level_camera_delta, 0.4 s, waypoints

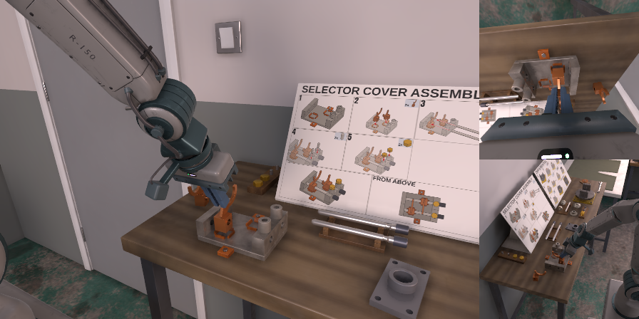R -51 282 535, 25 87 42, -86 0 50, 5. Base. Camera 373, -2 35 94, 100 5 0

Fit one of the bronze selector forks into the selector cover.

R500512499500500500495 B500500500
